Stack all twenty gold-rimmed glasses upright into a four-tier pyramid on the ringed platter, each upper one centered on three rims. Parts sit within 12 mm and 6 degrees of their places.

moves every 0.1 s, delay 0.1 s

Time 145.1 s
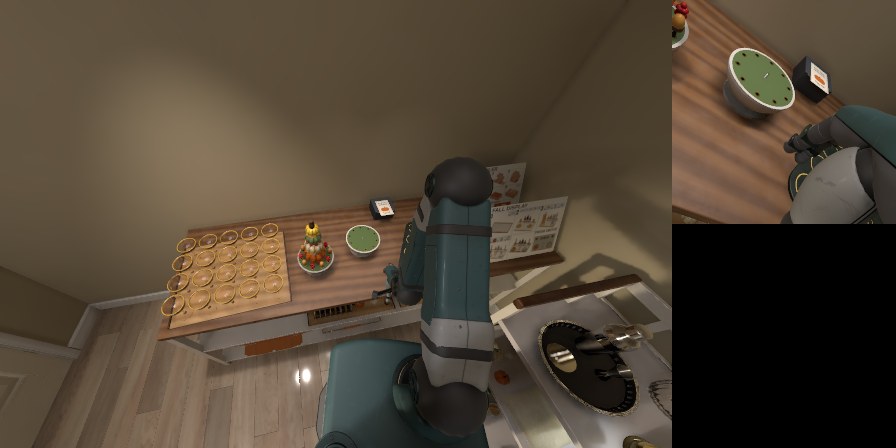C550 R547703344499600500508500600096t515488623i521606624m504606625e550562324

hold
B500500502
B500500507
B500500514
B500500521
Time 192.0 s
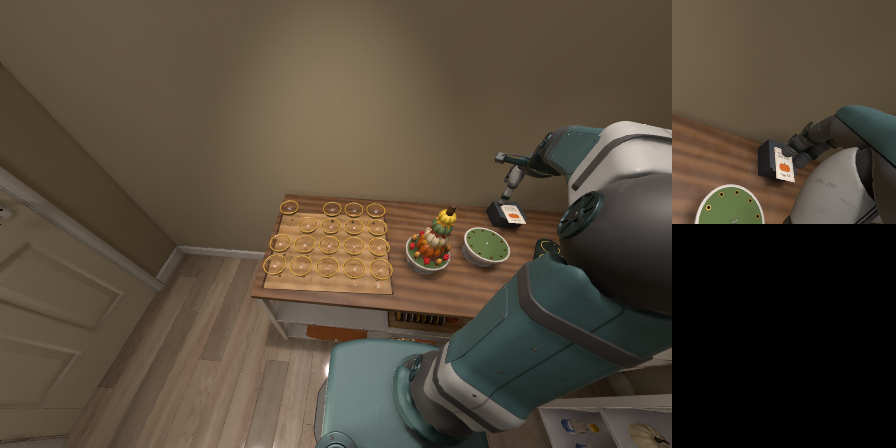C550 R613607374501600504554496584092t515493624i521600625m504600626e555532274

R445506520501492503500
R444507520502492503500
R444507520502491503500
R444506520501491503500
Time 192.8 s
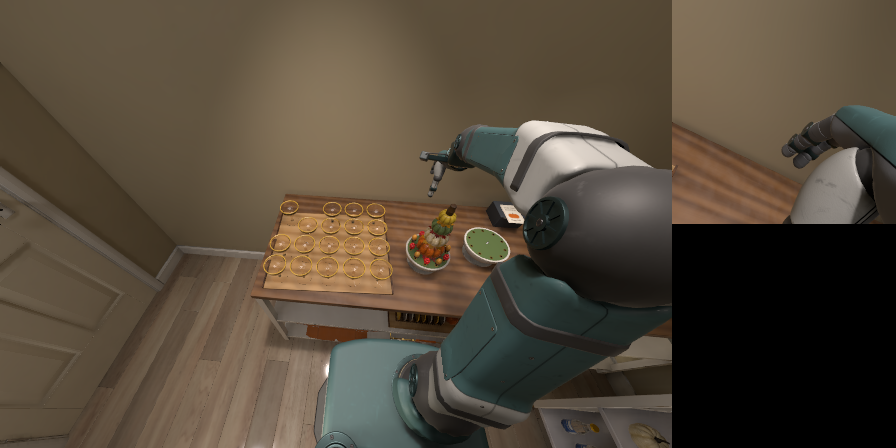C550 R564613391492599506530497595092t515493624i521600625m504600626e549532277

R444506520501492503500
R444506520501492503500
R444507519501492503500
R444507519501493503500
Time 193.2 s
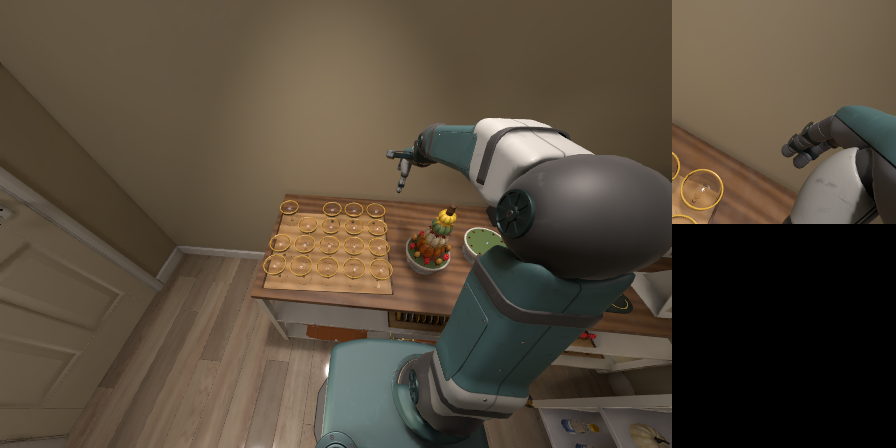C550 R541616399487599506518497598092t515493624i521600625m504600626e546534283

R445506519501493503500
R444506519500493503500
R444506519500494503500
R445507519500494503500
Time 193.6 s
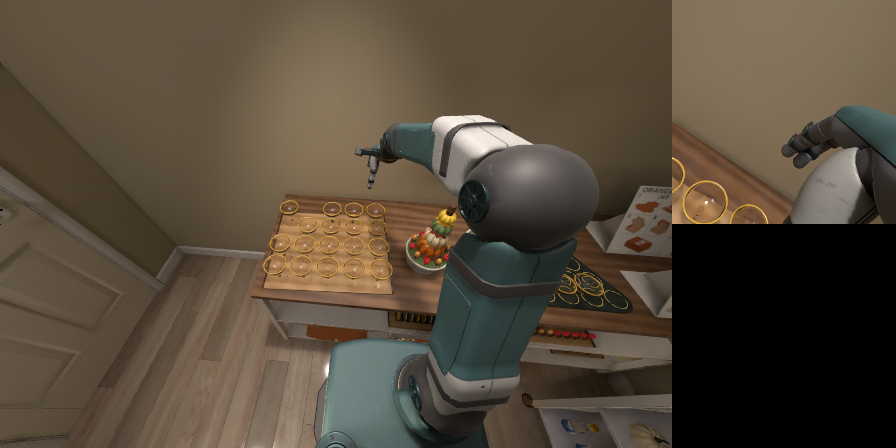C550 R521618406483598504510497600092t515493624i521600625m504600626e541537292

R445507519500495503500
R445507518500495503500
R445506518501495503500
R446506518501495503500
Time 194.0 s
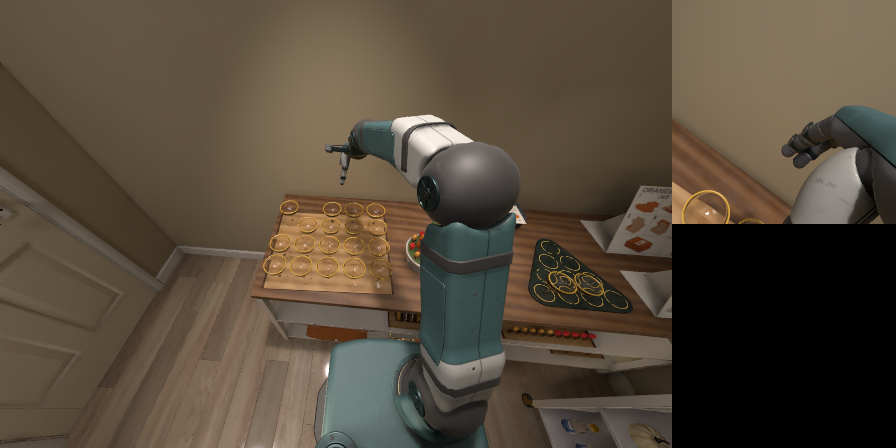C550 R497621413479598502501498600092t515493624i521600625m504600626e533543302

R446506518500496503500
R446507518500496503500
R446508518500497503500
R447511518500497503500
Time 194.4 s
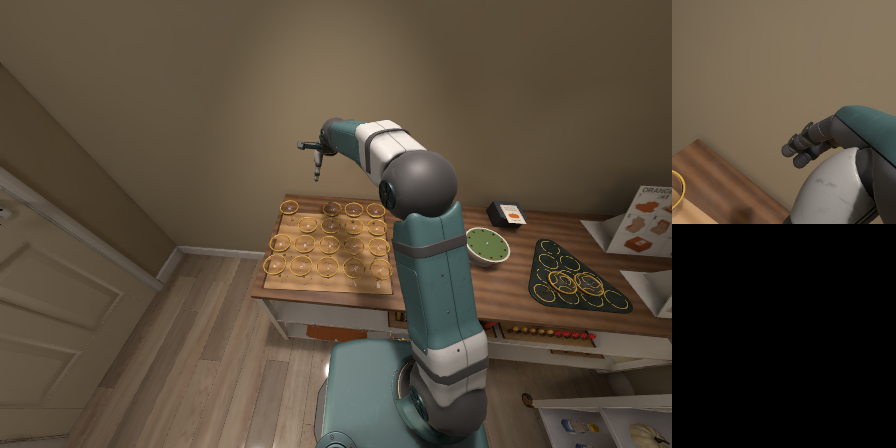C550 R474624421475597500495499600092t515493624i521600625m504600626e524553312

R449516518500497503500
R454526516500498503500
R460536513500498503500
R468544511
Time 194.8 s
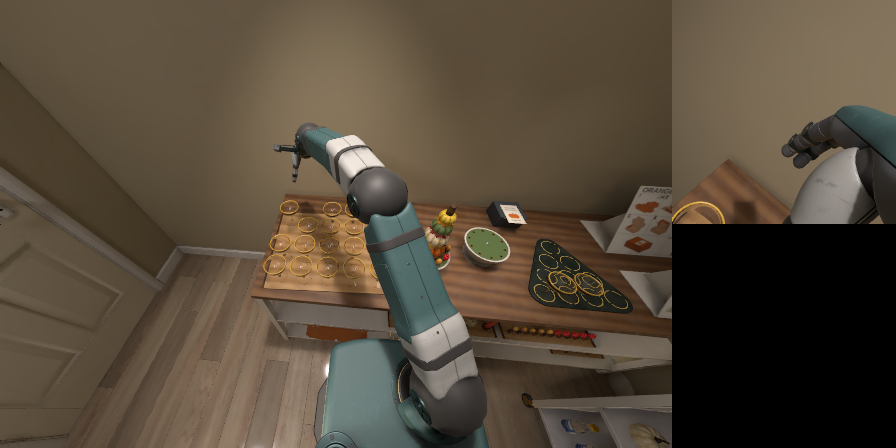C550 R452637428471596497491500600092t515493624i521600625m504600626e513569322

R476550509500499502500
R483553507
R487554505
R492555503
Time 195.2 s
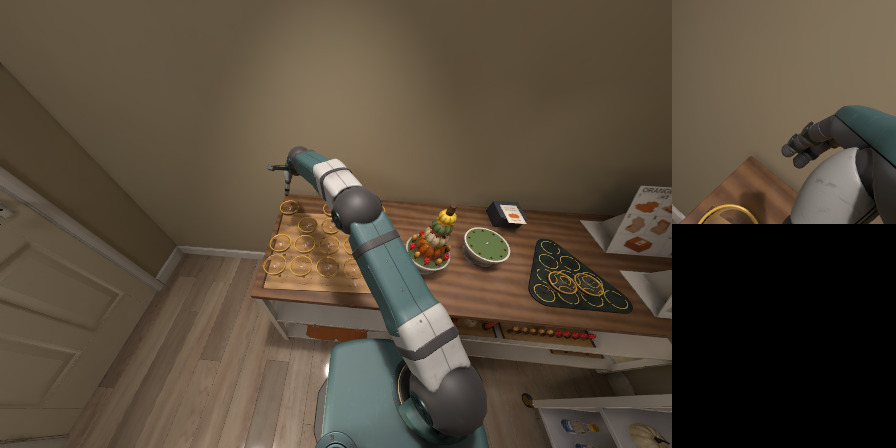C550 R445657431470595497490500599092t515493624i521600625m504600626e508585328

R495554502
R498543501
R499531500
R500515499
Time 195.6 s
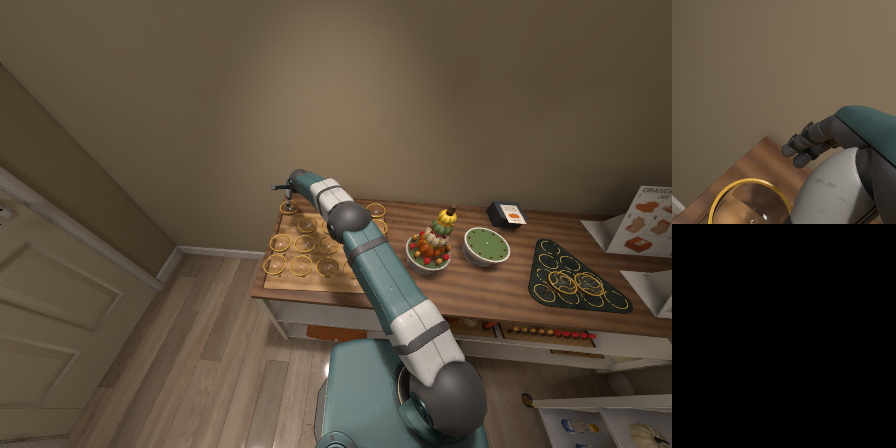C550 R444676431469595497490500599092t515493624i521600625m504600626e506597331

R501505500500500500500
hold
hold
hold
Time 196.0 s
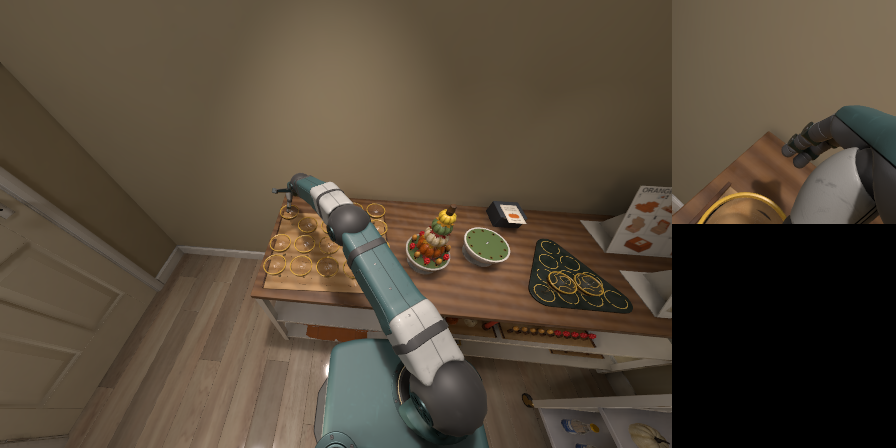C550 R444677431469595497490500599092t515493624i521600625m504600626e506598331

hold
hold
R501500491
R503500482500499500500
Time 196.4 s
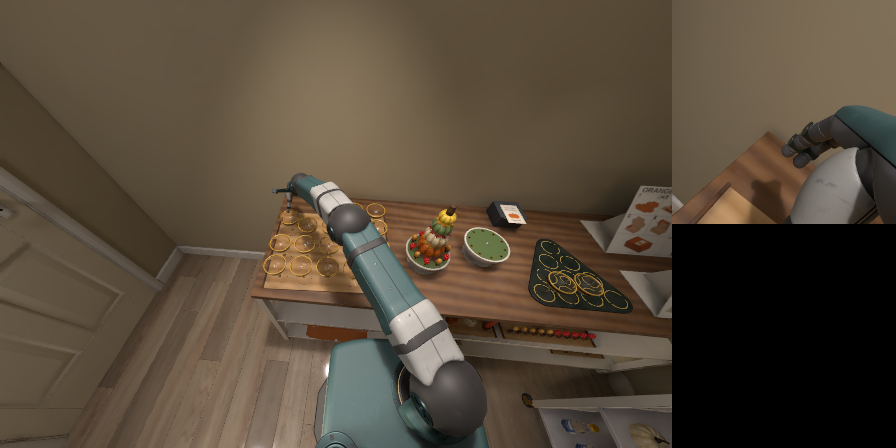C550 R444677430469595497490500599092t515493624i521600625m504600626e506596330

R504499474
R505499471500499500500
R504500475500499500500
R502500482
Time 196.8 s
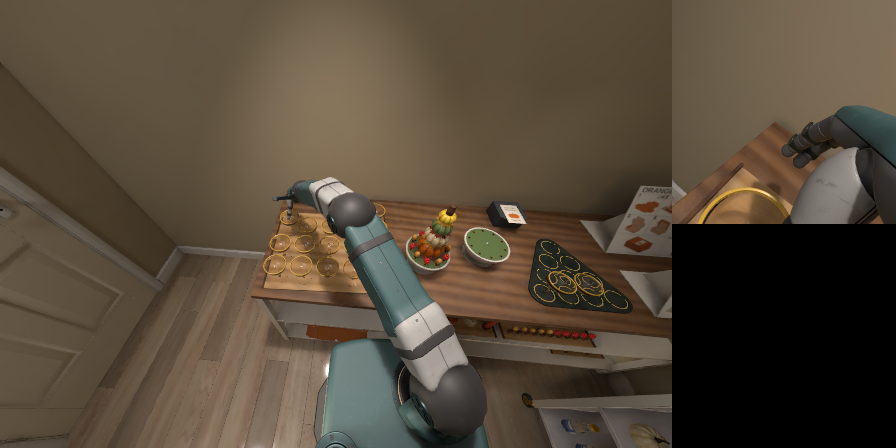C550 R446677419469595497488499599092t515493624i521600625m504600626e506583327

R501501491
R500500497
hold
hold
R500509500
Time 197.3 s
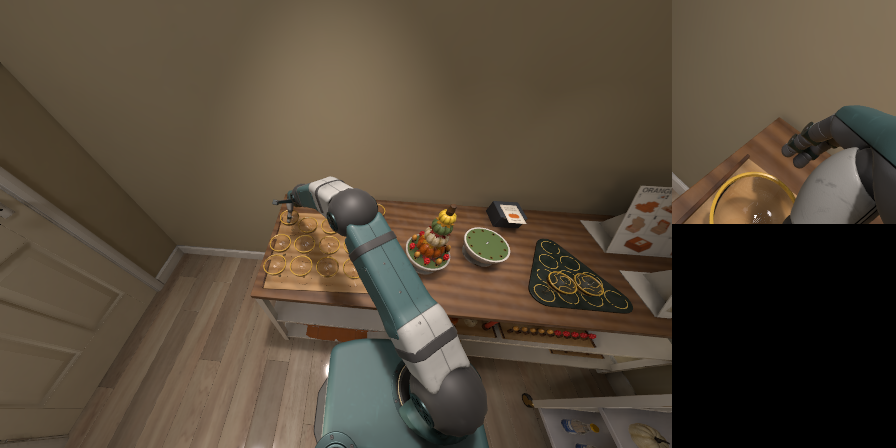C550 R446677416469595496488500599092t515493624i521600625m504600626e506581326

R500518499
R500522499
R500518499500499500500
R501510499
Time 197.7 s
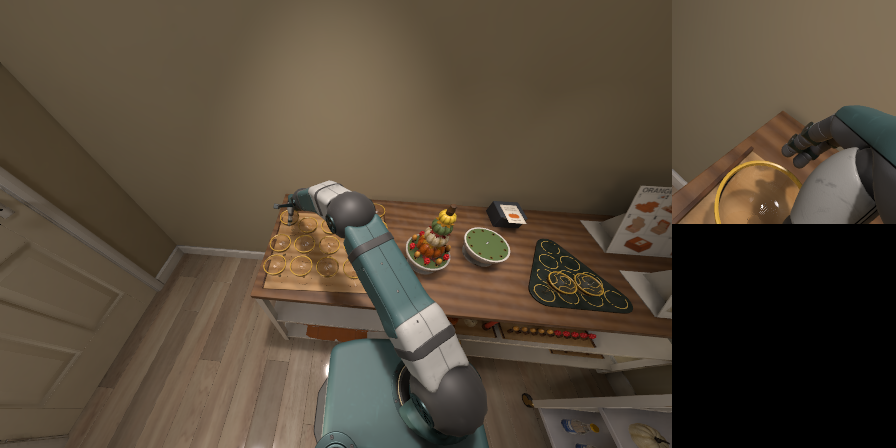C550 R446685416469595496488500599092t515493624i521600625m504600626e505586327

R501503500500500500500
hold
hold
Rt500506500i500494500m500496500
hold
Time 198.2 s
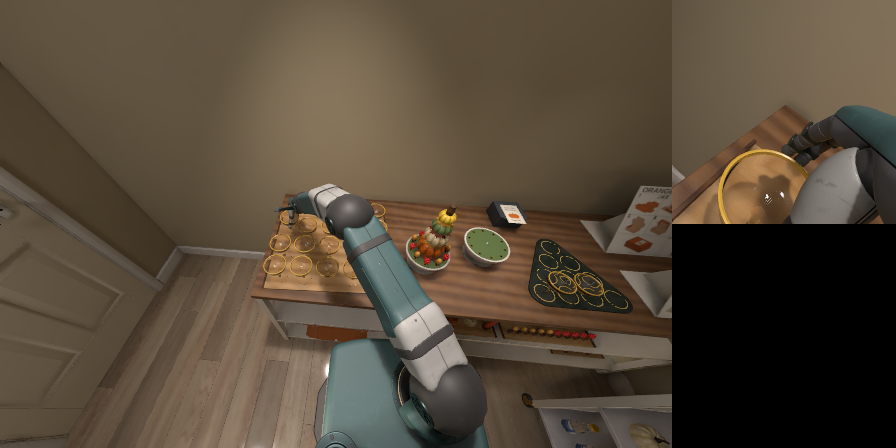C550 R447686416469595496487500599092t515493624i521600625m504600626e505586327

Rt500506500i500494500m500496500
Rt499506500i500495500m500495500
Rt499506500i500494500
Rt500501500i500499500m500495500
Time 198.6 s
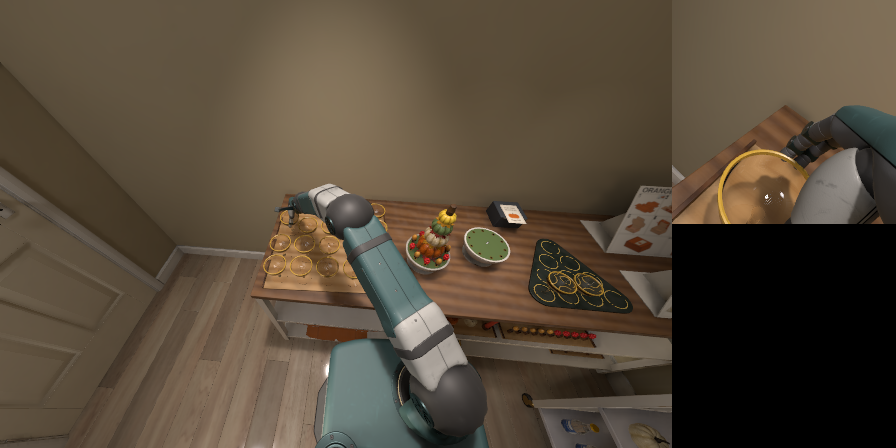C550 R447686416469595496487500599078t515500624i521593625m504595626e505586327

Rm500495500
Rm500495500
Rm500495499
Rt500507501i500496501m500499500
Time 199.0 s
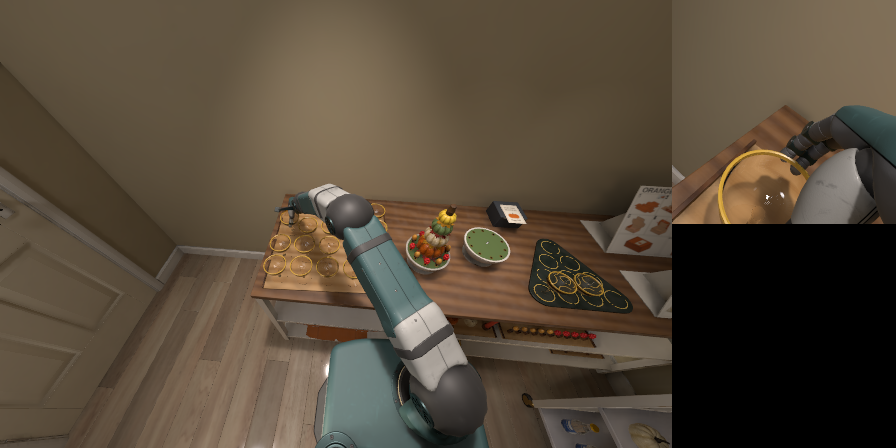C550 R447686416469595496487500599077t515500624i521593625m504589625e505586327

Rt500515501i500491501m500498500
Rt500522500i500487501m500496500
Ri500487500m500494499
hold
Ri499486500
Rt501519500
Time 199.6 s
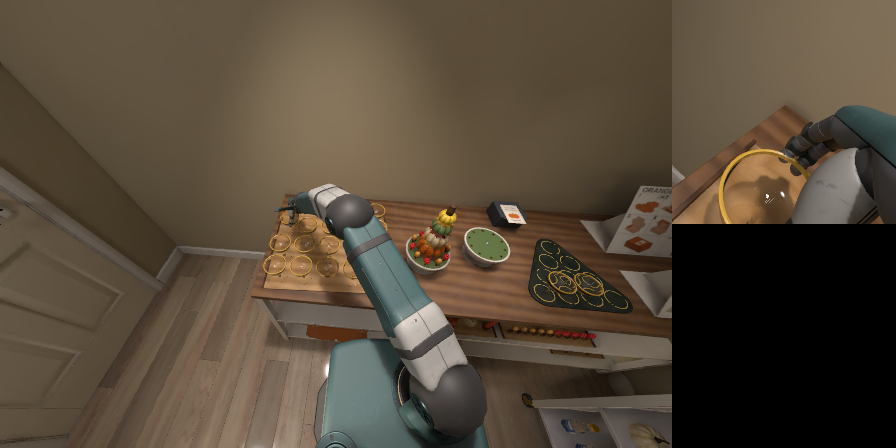C550 R447686416469595496487500599073t515503625i521592625m504590625e505586327

hold
R500497500
R500485500
R500470500
R500455500
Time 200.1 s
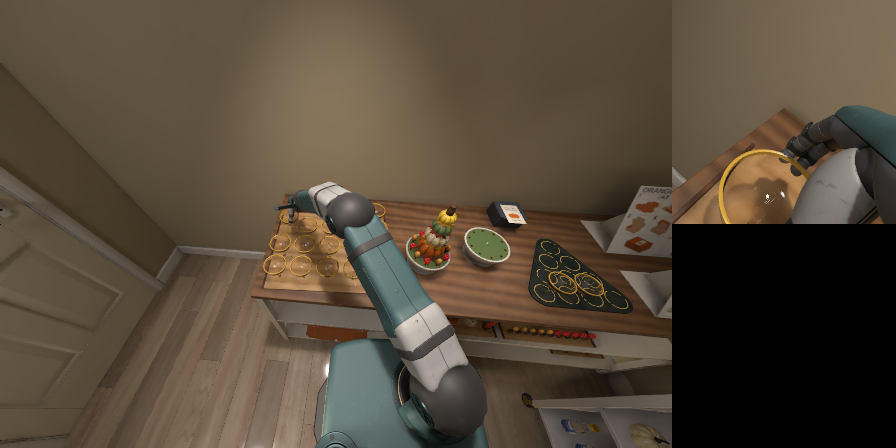C550 R446680416469595496487500599073t515503625i521592625m503590625e506582326

R501447500
R505443500
R510444501500501500500
R521450504500503500500
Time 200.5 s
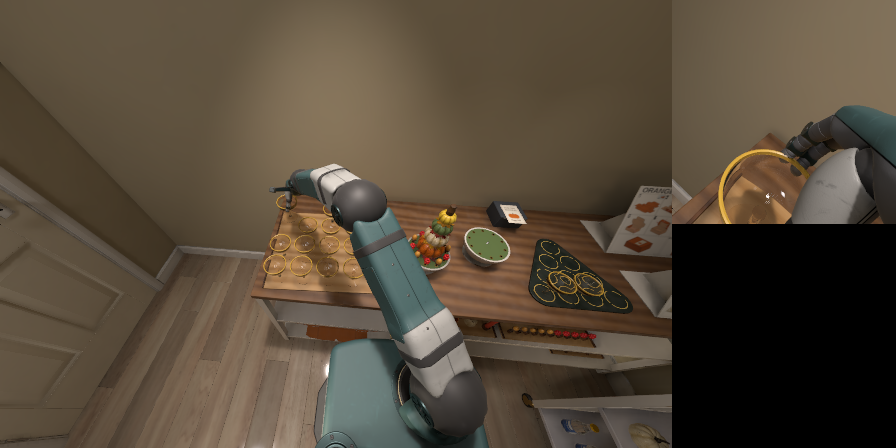C550 R449657416469595497488500599073t515503625i521592625m503590625e510569320

R532457507500505500500
R544473509500507500500
R552488510499508500500
R555497511499509500500
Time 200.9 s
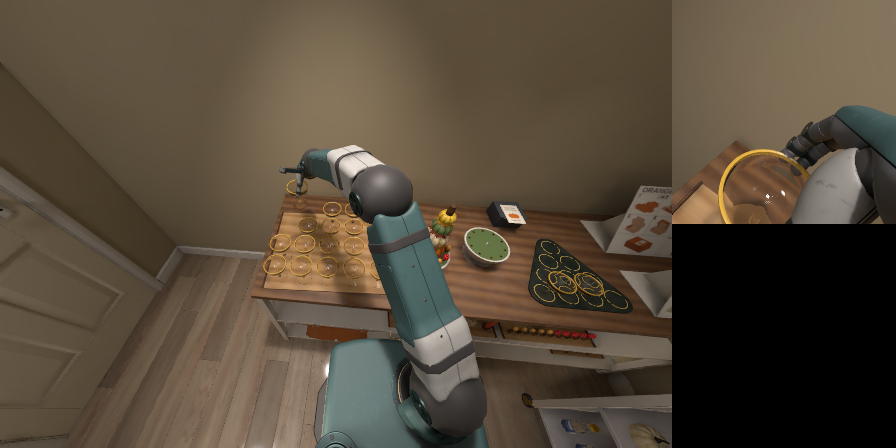C550 R466644420469595499498500600073t515503625i521592625m503590625e519560317

R557500511500509500500
R557501511500509500500
R557501511500509500500
R557501512500509499500
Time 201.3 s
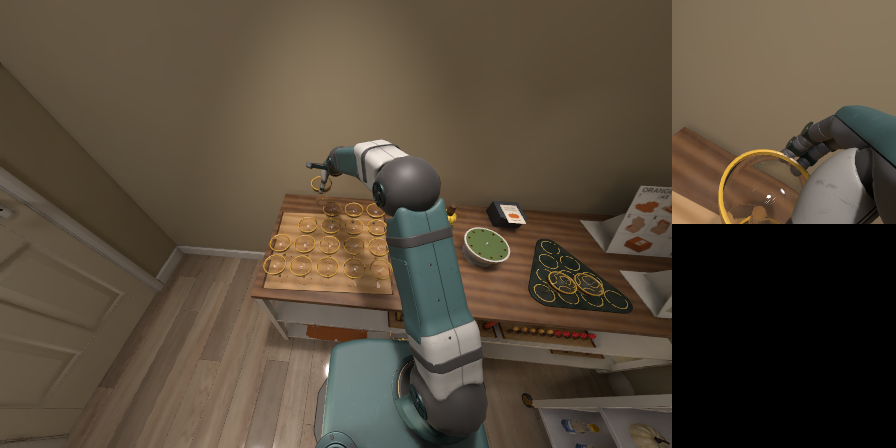C550 R490645425469595504512500599073t515503625i521592625m503590625e528557318

R558501511500509499500
R558501511500509500500
R557501511500509500500
R557501510500509500500
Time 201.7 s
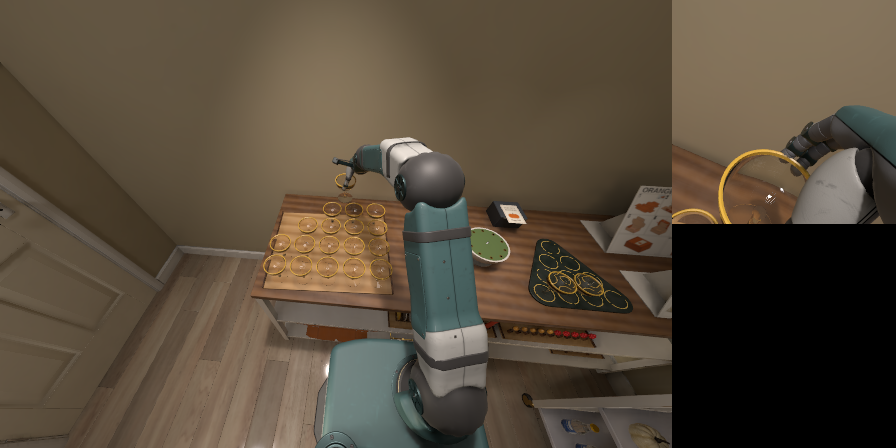C550 R514645430470595508525500597073t515503625i521592625m503590625e536557319

R558501509500509500500
R559500508500509500500
R559500506500509500500
R559501504500509500500
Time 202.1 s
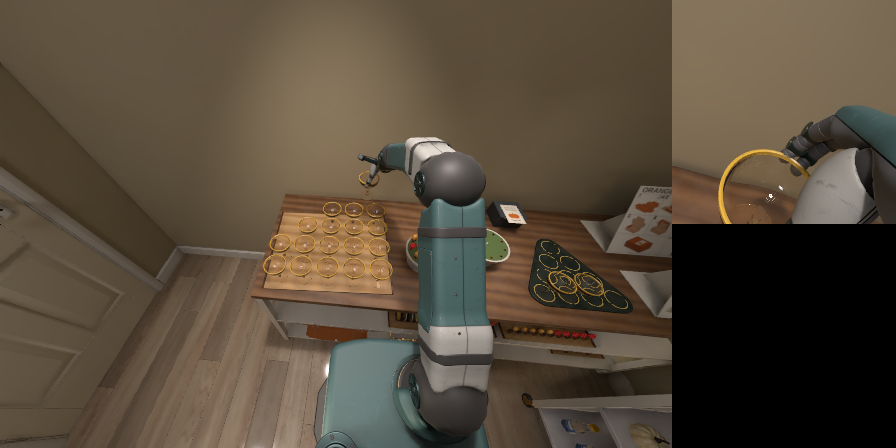C550 R538646434471595512539500592073t515503625i521592625m503590625e545558321

R558501503500509500500
R558501502500509500500
R559501500500509500500
R559501497500509500500
